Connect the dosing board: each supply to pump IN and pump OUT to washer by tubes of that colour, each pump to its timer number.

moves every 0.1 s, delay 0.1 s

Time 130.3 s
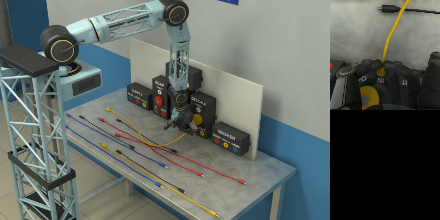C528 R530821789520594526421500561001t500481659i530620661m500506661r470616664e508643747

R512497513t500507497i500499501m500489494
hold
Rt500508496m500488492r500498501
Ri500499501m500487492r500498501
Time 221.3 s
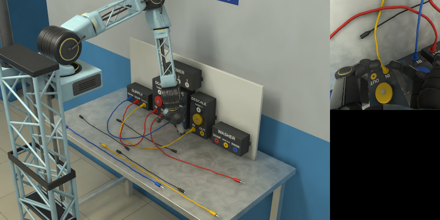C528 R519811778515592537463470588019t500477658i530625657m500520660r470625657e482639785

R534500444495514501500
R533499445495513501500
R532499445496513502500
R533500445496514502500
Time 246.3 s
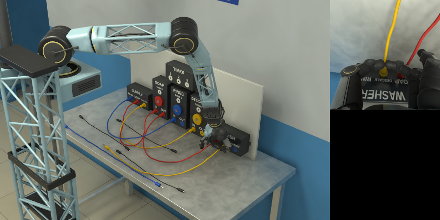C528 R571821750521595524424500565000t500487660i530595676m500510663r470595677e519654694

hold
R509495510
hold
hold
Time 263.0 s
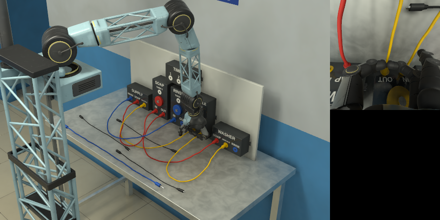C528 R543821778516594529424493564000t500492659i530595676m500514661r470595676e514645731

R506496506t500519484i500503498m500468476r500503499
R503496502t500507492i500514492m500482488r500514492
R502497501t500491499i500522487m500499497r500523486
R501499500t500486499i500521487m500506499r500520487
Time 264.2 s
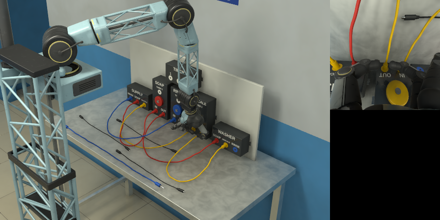C528 R539814772518594530424494564019t500477658i530625657m500520660r470625657e513637727

R494495493
R498498498
R500500500
hold
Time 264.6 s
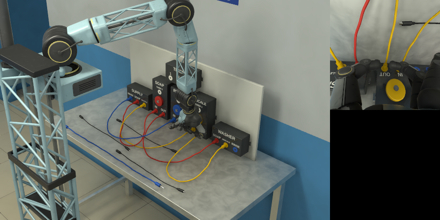C528 R538812770517594530424494564019t500478658i530625657m500520660r470625657e513635726

hold
R500499500500506500500
R500497500500512500500
R499495501500518500500
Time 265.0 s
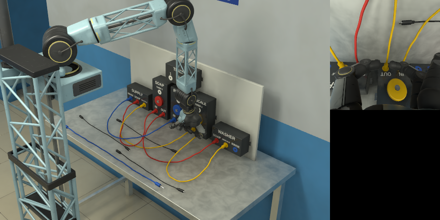C528 R538812770520594528429493570019t500478658i530625657m500520660r470625657e512634729

R496494498499523500500
R488496485499525501500
R478499468499524502500e494492511
R469502453498523503500e500496495
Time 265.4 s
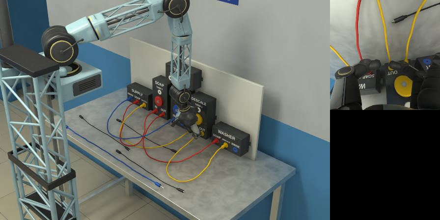C528 R533811764526594520458493590019t500478658i530625657m500520660r470625657e508630738

R465503447498522504500e504498486
R464503447499522505500
R464503447499523505500
R464503446499526505500
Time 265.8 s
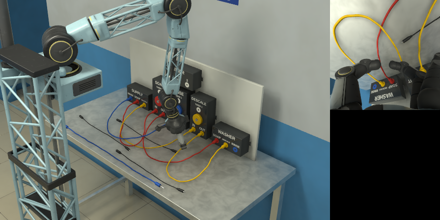C528 R520812744525596511486492599019t500478658i530625657m500520660r470625657e510630732

R464503447500528505500
R466502450501530504500e510506457
R468501452501530504500e508507453
R469500454501530504500e506506451
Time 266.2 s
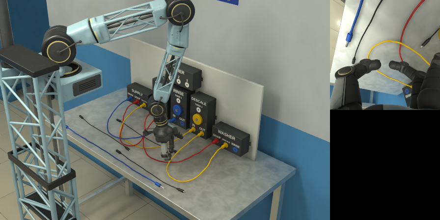C528 R505813721522598502528492596019t500478658i530625657m500520660r470625657e514632718

R470500456501530504500e504506447
R473501459501528504500
R476505464501524503500
R485514478501515502500
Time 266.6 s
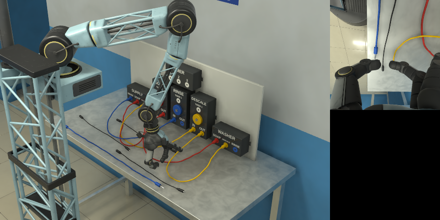C528 R492814701516599495568493573019t500478658i530625657m500520660r470625657e516636691

R493522491500506501500
R499517498
hold
R500500500500500500500
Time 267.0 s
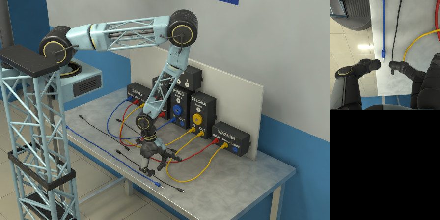C528 R491820699515599494572493569019t500478658i530625657m500520660r470625657e517643688

hold
hold
hold
R498509502
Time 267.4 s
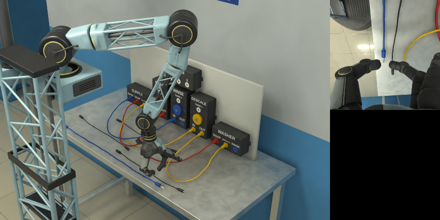C528 R491820699515599495572493569019t500478658i530625657m500520660r470625657e517643688

R497519503500499500500e504521501
R497527504500498501500e504529499
R497527504
R497523502500499500500
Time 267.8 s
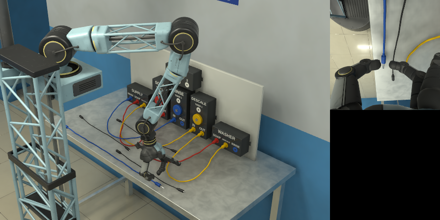C528 R489830700514599495571494570019t500478658i530625657m500520660r470625657e519654688

R498517501
R500515501
R500513500
R500508500
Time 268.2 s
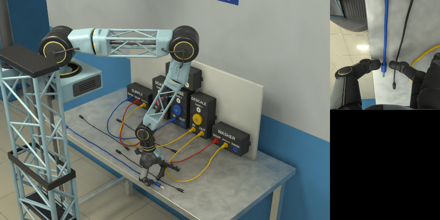C528 R489837700514599495571494570019t500478658i530625657m500520660r470625657e519661689

hold
R500500500
Rt500503500m500496500
Rt500505500m500495500
Rm500495500
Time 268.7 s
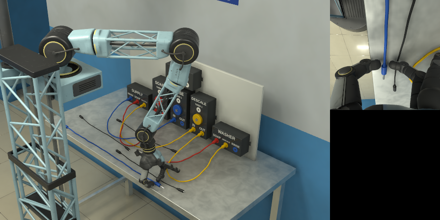C528 R489837700514599495571494570018t500478658i530625657m500519660r470625657e519662689

Rt500504500m500495500
Rt500503500m500495500
Rt500503500m500495500
Rt500504500m500495500
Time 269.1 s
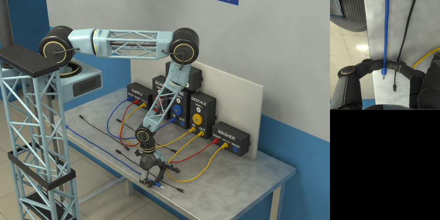C528 R489837700514599495571494570005t500483658i530625657m500512660r470625657e519662689

Rt500501499m500497498
Rt500506496i500497503m500489494r500497503
Rt500511493i500493506m500483489r500493506
R500495500t500512493i500491508m500481488r500492506
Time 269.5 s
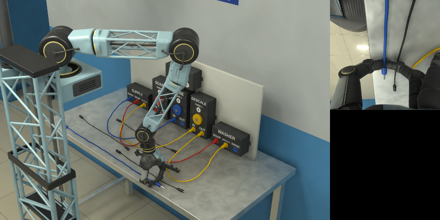C528 R489837700514599495571494570002t500485658i530624658m500510660r470623658e519662689

R500485500i500492506r500492506
R500478500t500510495i500492506m500484491r500492506
R500477500t500507496i500492505m500488493r500492505e498477498
R500483500t500505497i500493504m500491495r500492505
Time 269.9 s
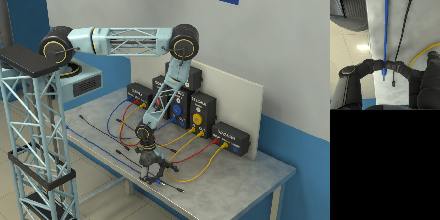C528 R489832700514599495571494570000t500486657i530614666m500509660r470614665e519656689

R500492500t500503498i500497502m500494497
R500498500t500503499i500501499r500501499
Ri500504497m500494497r500505497
Ri500505497r500506496
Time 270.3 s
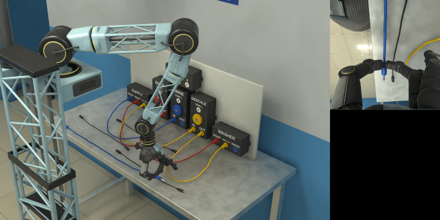C528 R489828700514599495571494570002t500485658i530609669m500510660r470607670e519652689

Ri500505497r500505497
hold
R500497500500497500500i500502498r500503498
R500493500500492500500i500502498r500502498
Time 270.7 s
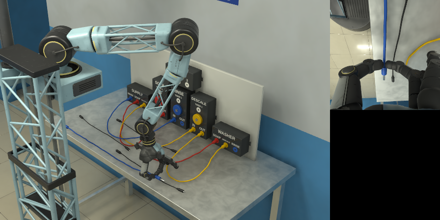C528 R489828700514599495571494571002t500485658i530614665m500510661r470614665e519651689

R500487500500485500500i500503498r500503498
R499482500500479500500
R510481503500476500500
R529486509501476500500e496474513
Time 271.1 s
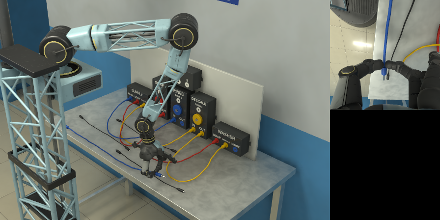C528 R489823700515599498555494583002t500485658i530618663m500510661r470617663e518646692

R548492515502477501500e496475512
R558497518502478501500e496482511
R562498520502479501500e497487509
R562498521502478501500e498492503
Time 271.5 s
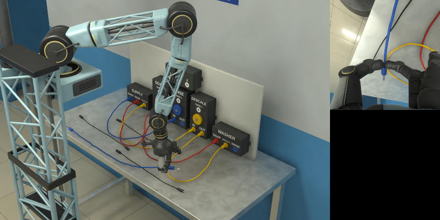C528 R509819707513599506520492598002t500485658i530617663m500510661r470617663e516635698

R562498520502475501500e499496496
R561499520502473501500e500502488
R560499519502471501500
R557499518502470501500
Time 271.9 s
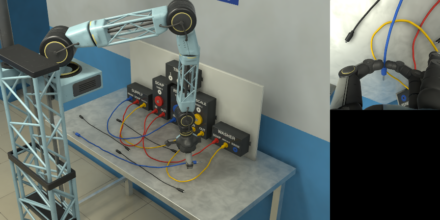C528 R535818716508599512483490598002t500485658i530617663m500510661r470617663e516636695

R553499517502470501500e503520474
R552498517501471501500e503524477
R546499517501475501500e503527481
R540500515501480500500e503527488
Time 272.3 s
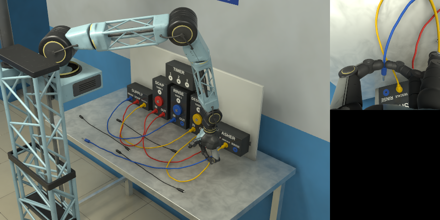C528 R558817724499599515443488581002t500485658i530617663m500510661r470617663e518646685

R532502515502487499500e503523498
R524504517501494499500e503519506
R515504515
R507501508
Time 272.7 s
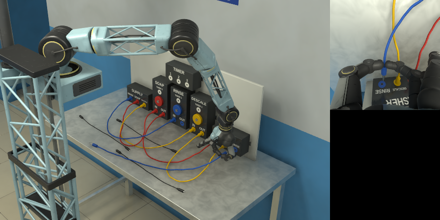C528 R569818730496599516430486570002t500485658i530617663m500510661r470617663e518653685

hold
hold
hold
hold
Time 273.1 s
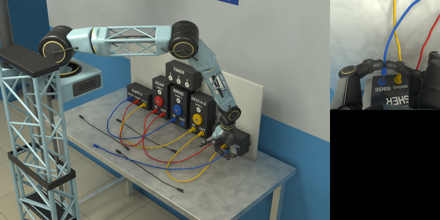C528 R571819732497599516430487571002t500485658i530617663m500510661r470617663e519654686

R506504503500499501500
R513507506
R513508508
R508506508
